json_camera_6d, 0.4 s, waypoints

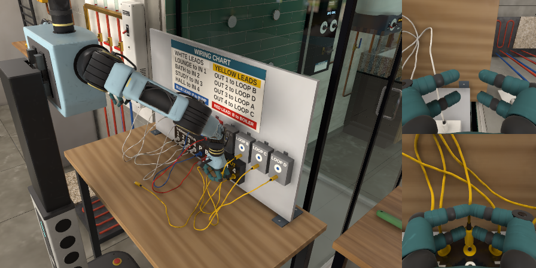R 61 190 1351, 0 87 50, -63 -38 68, 0, tips 19 -4 108, 19 6 108, -19 11 107, -19 -11 107. L -404 -142 1648, 2 86 51, -62 -38 68, 24, tips 19 20 109, 19 -20 109, -19 -20 109, -19 20 109. Base. Camera 884, 1 -87 -49
{"right": {"position": [0.061, 0.190, 1.351], "rotation": [-0.779, 0.312, -0.543, -0.627, -0.384, 0.678], "gripper": 0.000, "thumb": [0.019, -0.004, 0.108], "index": [0.019, 0.006, 0.108], "middle": [-0.019, 0.011, 0.107], "ring": [-0.019, -0.011, 0.107]}, "left": {"position": [-0.404, -0.142, 1.648], "rotation": [-0.783, 0.332, -0.526, -0.621, -0.384, 0.683], "gripper": 0.024, "thumb": [0.019, 0.020, 0.109], "index": [0.019, -0.020, 0.109], "middle": [-0.019, -0.020, 0.109], "ring": [-0.019, 0.020, 0.109]}, "base": [0.000, 0.000, 0.000]}

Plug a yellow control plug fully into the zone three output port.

{"right": {"position": [0.064, 0.190, 1.356], "rotation": [-0.779, 0.304, -0.548, -0.627, -0.384, 0.678], "gripper": 0.000, "thumb": [0.019, 0.008, 0.097], "index": [0.019, -0.012, 0.090], "middle": [-0.019, -0.006, 0.092], "ring": [-0.019, 0.006, 0.092]}, "left": {"position": [-0.404, -0.142, 1.648], "rotation": [-0.783, 0.332, -0.526, -0.621, -0.384, 0.683], "gripper": 0.024, "thumb": [0.019, 0.020, 0.109], "index": [0.019, -0.021, 0.109], "middle": [-0.019, -0.020, 0.109], "ring": [-0.019, 0.020, 0.109]}, "base": [0.000, 0.000, 0.000]}
